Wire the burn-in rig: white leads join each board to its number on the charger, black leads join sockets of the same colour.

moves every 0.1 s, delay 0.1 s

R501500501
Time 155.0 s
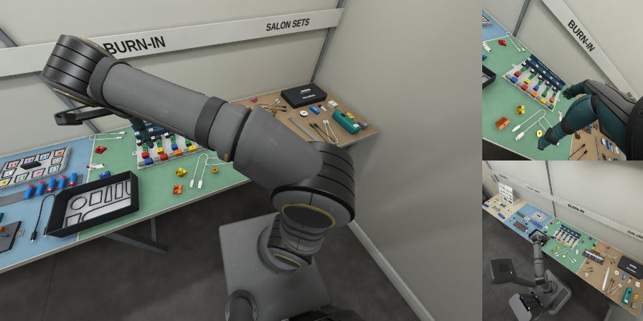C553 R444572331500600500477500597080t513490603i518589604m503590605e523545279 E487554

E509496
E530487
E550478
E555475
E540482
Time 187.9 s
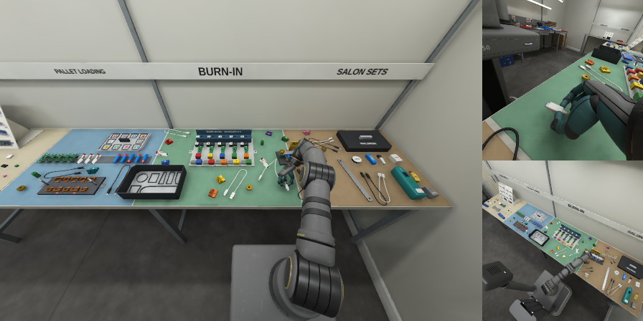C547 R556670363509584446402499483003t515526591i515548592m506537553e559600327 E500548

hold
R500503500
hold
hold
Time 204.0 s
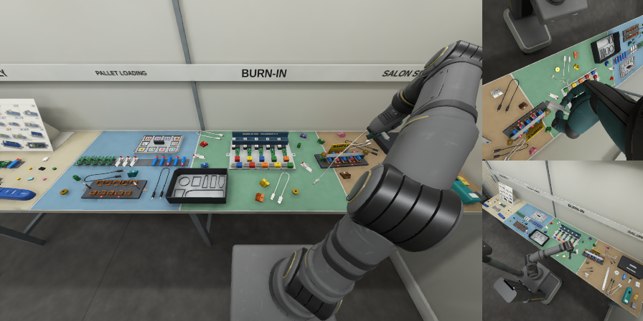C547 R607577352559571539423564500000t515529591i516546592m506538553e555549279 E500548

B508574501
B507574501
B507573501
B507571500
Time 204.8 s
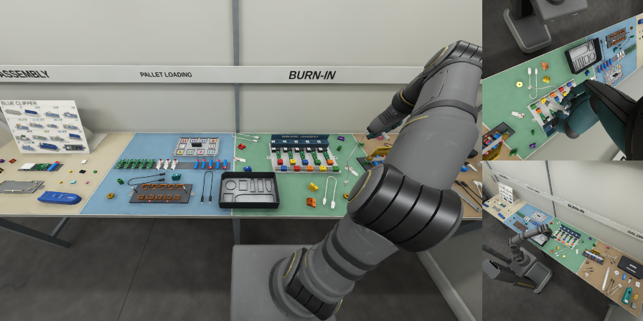C547 R607576352559571539423564500000t515529591i516546592m506538553e555549279 E500548

B505549500
B505542500
B504536500
B503529500
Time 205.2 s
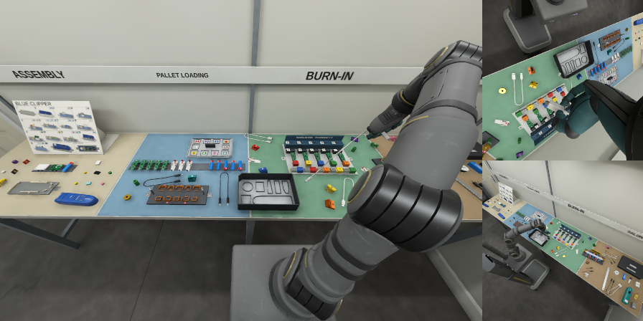C547 R607576352559571539423564500000t515529591i516546592m506538553e554549279 E500548

B502522500
B501514500
Rt503515492i503485488
hold
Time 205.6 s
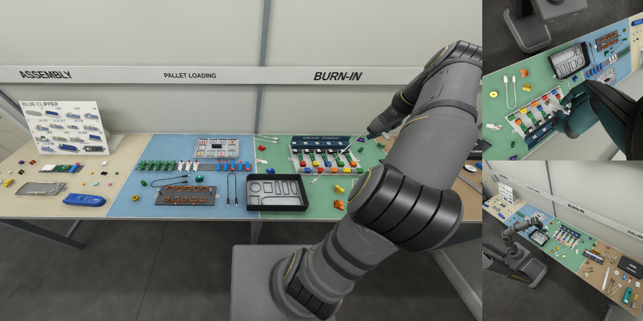C547 R607576352559571539423564500000t515529591i516546592m506538553e552549279 E500548

hold
hold
hold
hold
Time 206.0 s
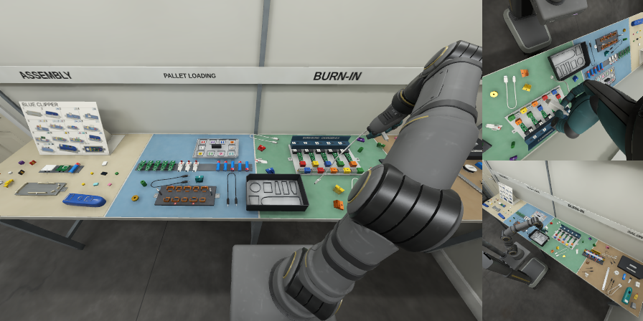C547 R607576352559571539423564500000t516529591i516546592m506538553e551549279 E500548

hold
hold
hold
hold
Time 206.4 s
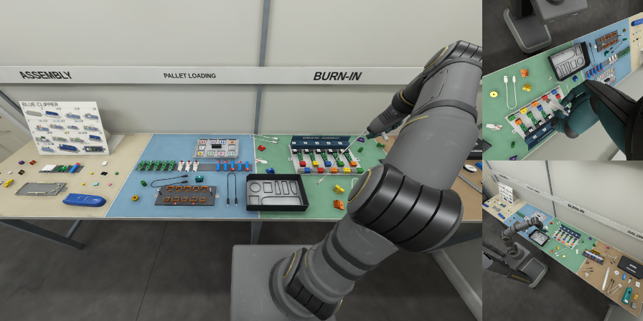C547 R607576352559571539423564500000t516529591i516546592m506538553e551549279 E500548

hold
hold
hold
hold
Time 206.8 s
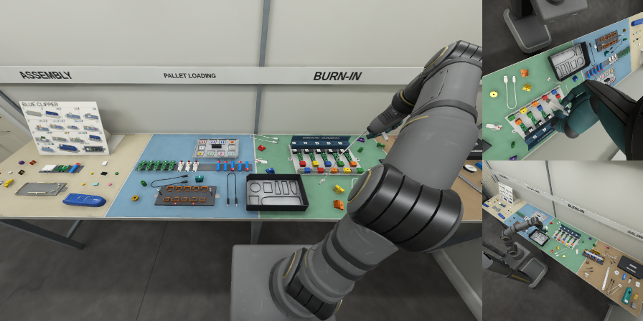C547 R607576352559571539423564500000t516529591i516546592m506538553e551549279 E500548

hold
hold
hold
hold
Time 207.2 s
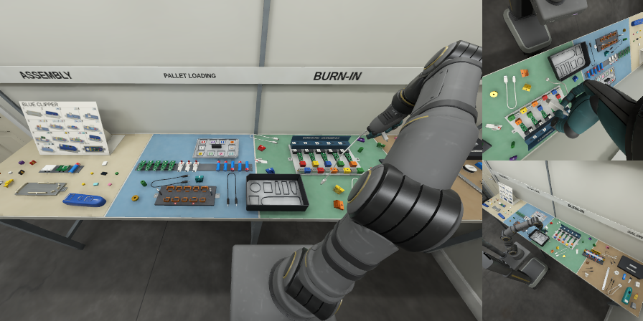C547 R607576352559571539423564500000t516529591i516546592m506538553e551549279 E500548

hold
hold
hold
hold
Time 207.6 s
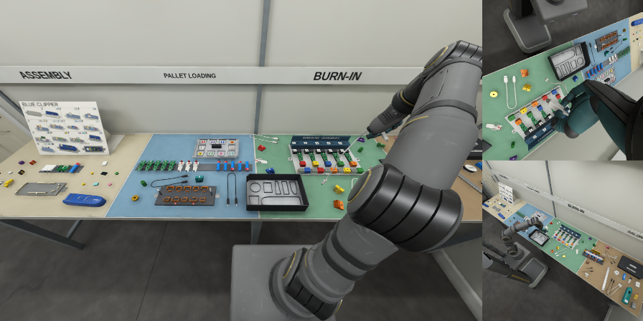C547 R607576352559571539423564500000t516529591i516546592m506538553e551549279 E500548

hold
hold
hold
hold
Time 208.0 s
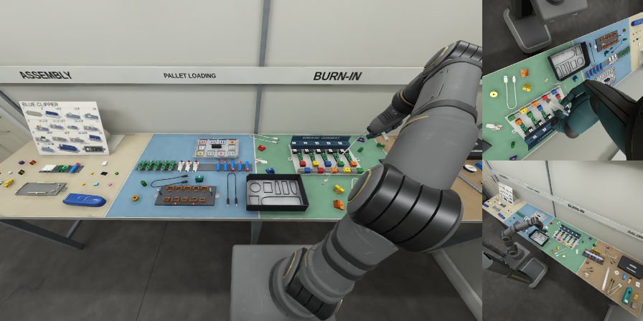C547 R607576352559571539423564500000t516529591i516546592m506538553e551549279 E500548

hold
R501510501
R503522503
R505536506
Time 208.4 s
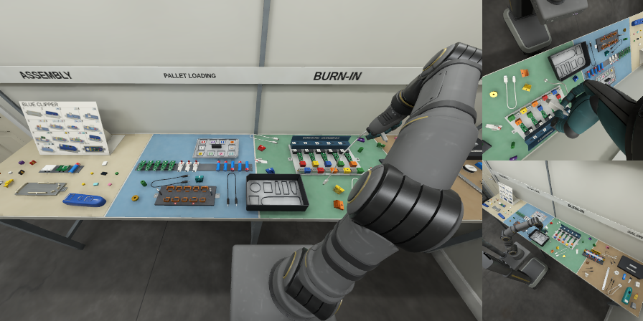C547 R607578352559571539423564500000t516529591i516546592m506538553e551549279 E500548

R506546511
R504552519
R501552528
R498546538501502501500t500515492i503486489
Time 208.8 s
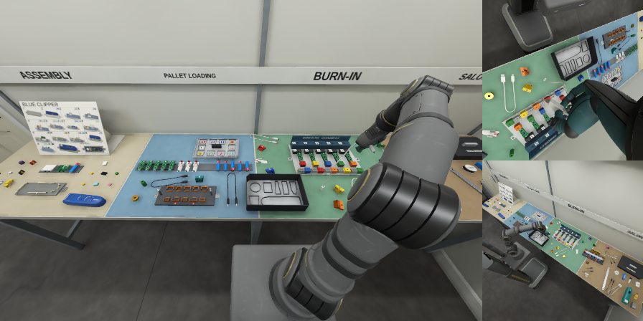C547 R609595356559571539423564500000t516529591i516546592m506538553e552549280 E500548

R497537543502504501500
R497527541504510503500
R497519535506515505500
R497515530507519507500
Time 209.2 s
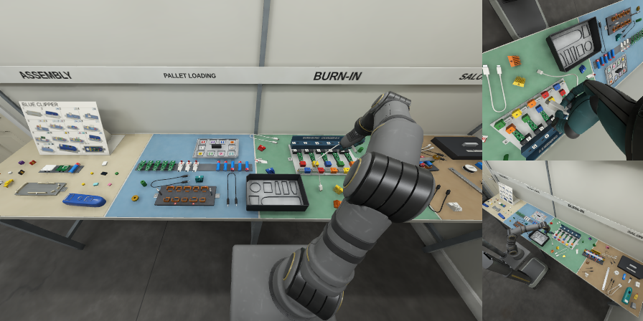C547 R608607370560571536422562507000t515529591i516546592m506538553e556553289 E500548

R496513528507519507500
R497514527507520507500
R496514527508520507500
R496515526508520507500
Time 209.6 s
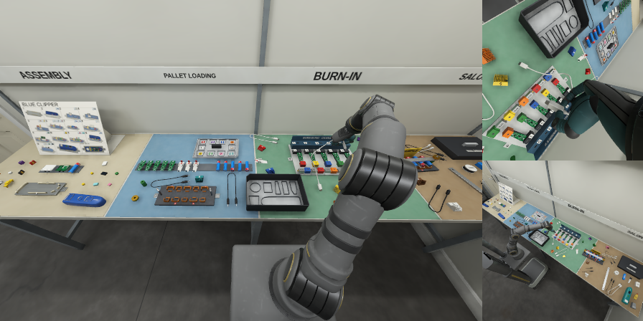C547 R607613380561574527422553532000t515529591i516546592m506538553e558556295 E500548

R495515526508519507500
R495515526508519507500
R495516526508520507500
R494516526508520507500
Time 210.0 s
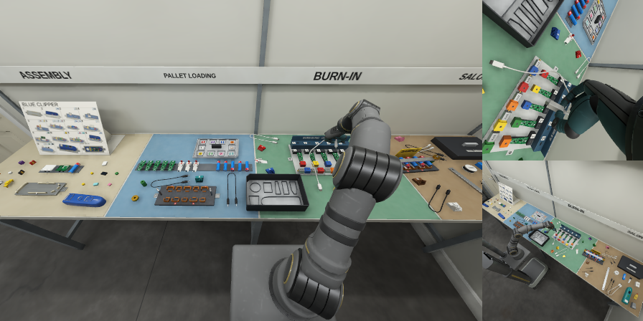C547 R605618389560577519428543555000t515529591i516546592m506538553e558560301 E500548

R493517525507520507500
R492517524507519507500
R493518524507520507500
R493518523508520507500
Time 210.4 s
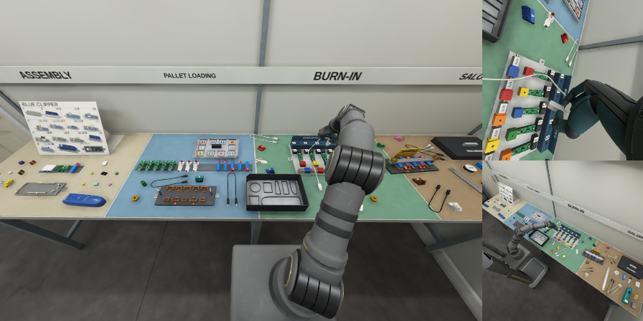C547 R603625398557581512441531574000t515529591i516546592m506538553e557564306 E500548

R492518524508520507500
R492517523508519507500
R492518523507519507500
R492518523507520507500
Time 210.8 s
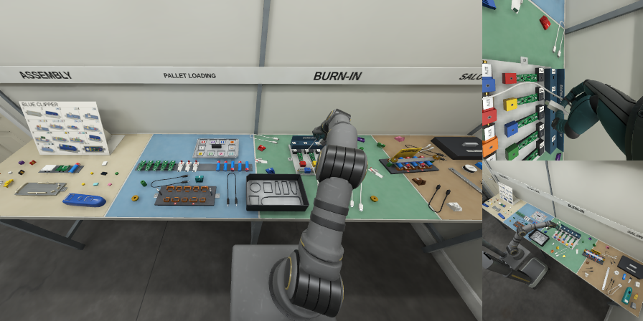C547 R600631406552585506459519589000t515529591i516546592m506538553e555568312 E500548

R493519523507520507500
R493519522508520507500
R494520522508520507500
R494521521507519506500
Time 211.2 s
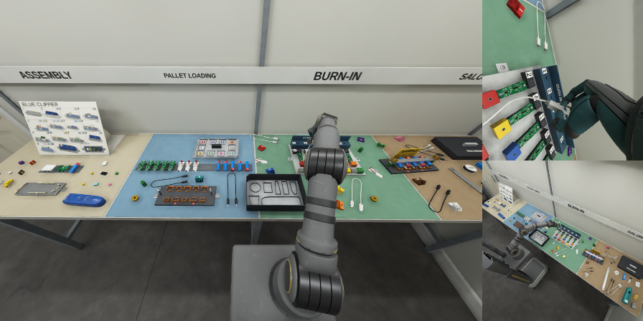C547 R597638414545589501481508598000t515529591i516546592m506538553e552575318 E500548

R494524522507518506500
R493532522505512504500
R494539522
R496539517
